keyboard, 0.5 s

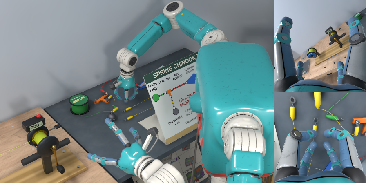R -82 1198 1667, -7 100 3, -7 -3 100, 25, tips 0 -19 123, 19 0 123, 0 19 123, -20 0 123. L -89 827 941, -64 7 76, 76 -5 64, 126, tips 0 73 123, 73 0 123, 0 -73 123, -73 0 123. Base. Camera 1258, -1 57 82, 100 3 0

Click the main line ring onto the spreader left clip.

R> a46 r14 w49 i12 q33 j10
